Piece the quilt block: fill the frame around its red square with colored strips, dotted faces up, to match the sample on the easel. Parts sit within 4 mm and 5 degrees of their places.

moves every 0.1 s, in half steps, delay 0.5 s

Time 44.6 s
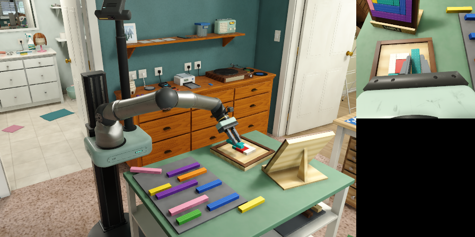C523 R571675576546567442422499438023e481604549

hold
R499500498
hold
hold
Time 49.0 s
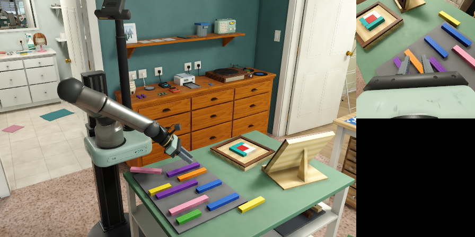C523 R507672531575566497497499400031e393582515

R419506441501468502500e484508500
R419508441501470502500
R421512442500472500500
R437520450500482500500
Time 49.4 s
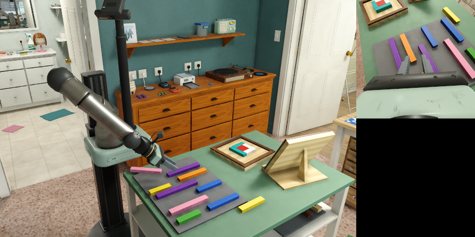C523 R489673517573566516523499403031e381574524

R455526463501492502500
R482526483
R504524498
R508518502500500500500
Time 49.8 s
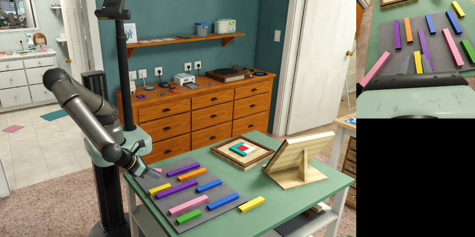C523 R470674504567566533545499411028e376575525

R505508502
R503504501
hold
hold
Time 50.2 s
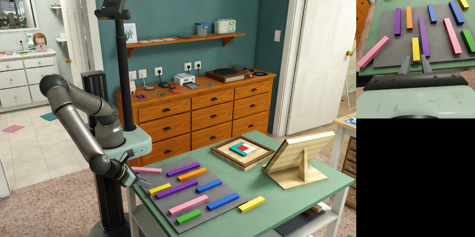C523 R462679498565566538550500414028e374580522

hold
hold
R510514506
R519530510
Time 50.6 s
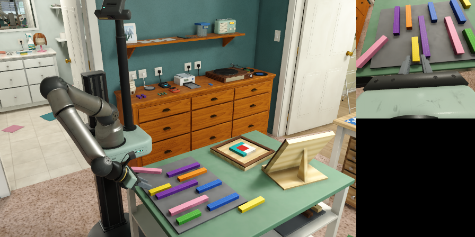C523 R463681498565566538551500414028e374582520

R519532510
R514526509
R507518505
R503508501
R501502502
R501500502500500500484
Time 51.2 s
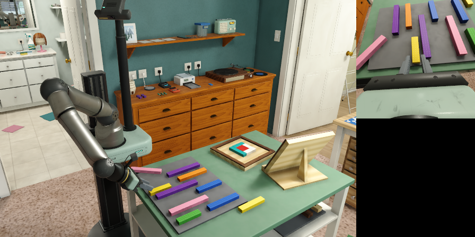C523 R465684499565566538551500414028e375584518

hold
hold
hold
hold
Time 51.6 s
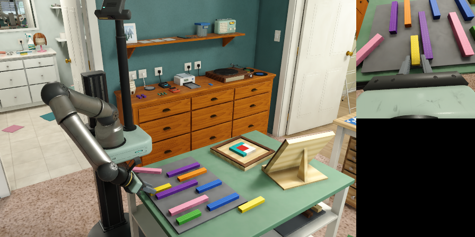C523 R467688500565566538551500414028e376587516

hold
R500482500
R503460501e497476520
R516442509e503464528
R533436519e515458528
R559446534500498500500e530464518
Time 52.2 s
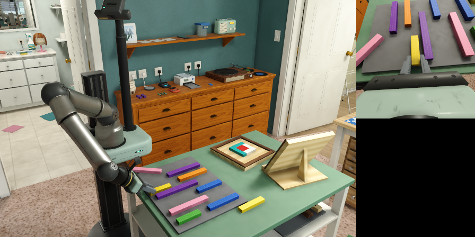C523 R467688501565566538551500414023e376587516

R579464546500496500500
R591478551
R593484555500496500500
R593488555
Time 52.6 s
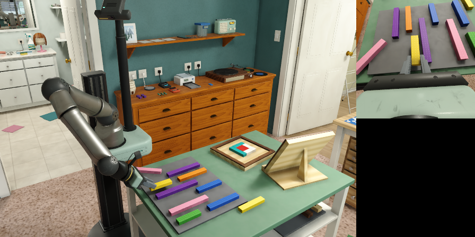C523 R469681501565566538550500414023e377582520

R593492555499498498500
R593496555501496497500e560510486
R593496555502496499500e566512487
R594496552500496500500e572510495
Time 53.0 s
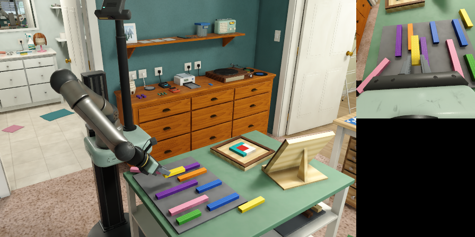C523 R485672511564566539552500415023e386576522

R593498555e577508500
R593500555500498500500e578510501
R593500555500496500500
R594502552
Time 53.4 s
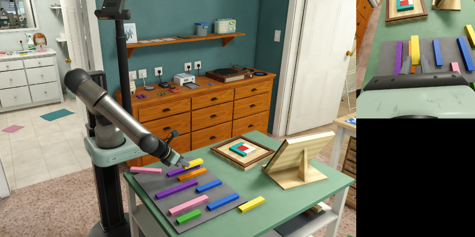C523 R506670523563566541555500416023e401576520

R593502555499498498500
R593502555499498498500
R593504555500496500500
R593506555500496500500
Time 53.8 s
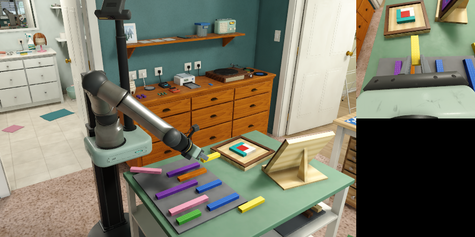C523 R527670535562566543557500418023e418578519

R592508553500498500500
R592510553500498500500
R591514551499498498500
R575522542e563540528
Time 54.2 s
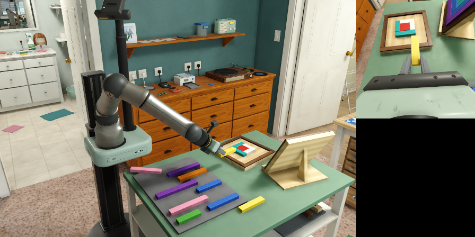C523 R548670548561566544559500419023e437581523

R553530531e548540517
R531530515e531534506
R513528507500500500500
R502518499
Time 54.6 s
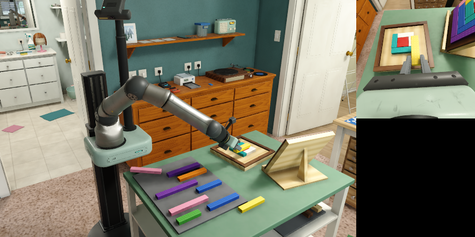C523 R568672560559566547562501421023e456587531

R499510498
hold
hold
hold
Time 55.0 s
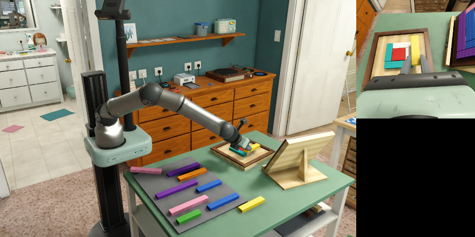C523 R581678567559566547562500422023e468595536

hold
hold
R501502502
R501506502502500499500
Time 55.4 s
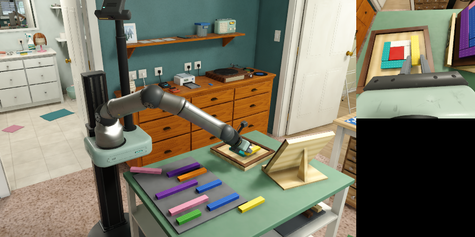C523 R581680567559566547562500422023e468597536

R501508502
R498510501
R499510503
R499508503
R499508503
R498510501
R500508500
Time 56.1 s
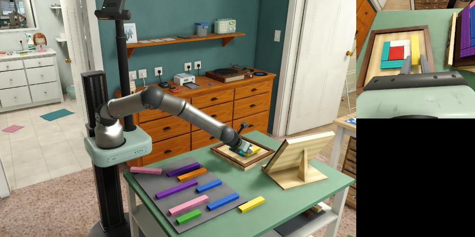C523 R582682567559565547562500422023e469598535

hold
R500500500500500500517
hold
hold
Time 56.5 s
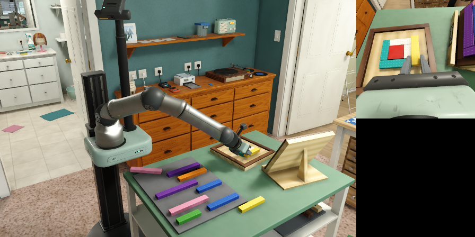C523 R581684568559565547562500422023e469599535

hold
hold
hold
R494484494
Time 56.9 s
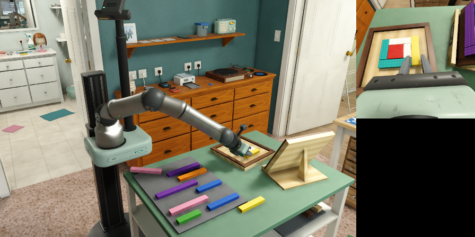C523 R581685568559565547562500422040e469600534

R489466483
R483460459501502497500
R479466436501502497503
R476474413503502496500
R476484400504504495500
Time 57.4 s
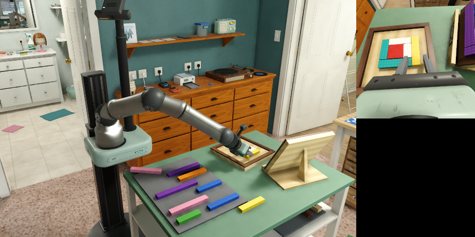C523 R581684568559565547562500422040e469600534

R476492392504504495500
R477494394503504496500
R477496394503504496500
R476498392504504495503
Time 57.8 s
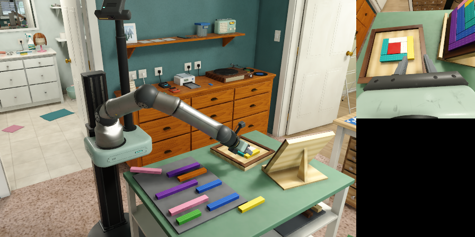C523 R577676557561564546561499421043e463595531

R476500392503504494500e473536462
R477500394502504495500e477540465
R477502394503504496500
R476506392504504495500
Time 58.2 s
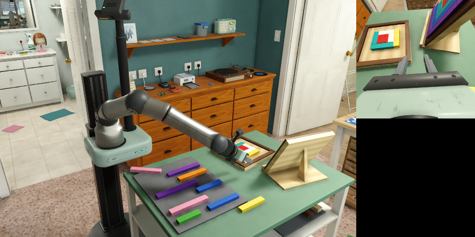C523 R571674530565560546558500419043e453599521

R479508393503504494500
R481512397502504495500
R490518414
R501526438502502499500
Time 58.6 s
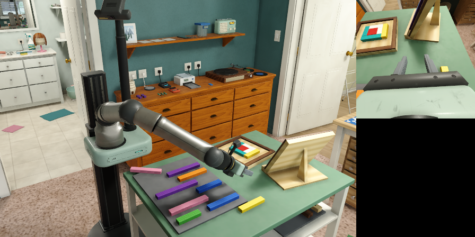C523 R566674509568557546556500417046e449605515

R510530472
R513526495
R511516503
R505510502
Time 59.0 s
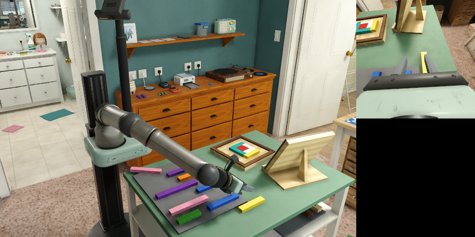C523 R562676486571554545554499416046e449617510

hold
hold
hold
hold
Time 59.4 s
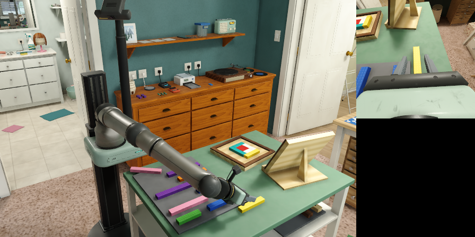C523 R564682481572553545553500415046e454629511

hold
R510518506
R519534510498500501500
R519536510
R513526507500502500490
R509516504
